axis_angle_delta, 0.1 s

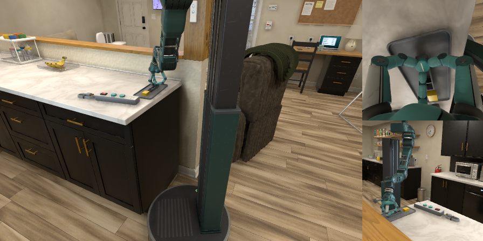R 187 -524 20, 1 0 -100, -37 93 0, 26, tips 0 -22 135, 18 11 135, -19 11 135. Base. Camera 121 814 491, -7 -87 -49, -100 7 1

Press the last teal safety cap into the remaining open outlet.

position: 0.0 0.0 0.9; gripper: 1.1; thumb: 0.0 1.8 -1.2; index: -2.5 -1.4 -2.1; middle: 2.4 -1.4 -2.1
base: 0.0 0.0 0.0
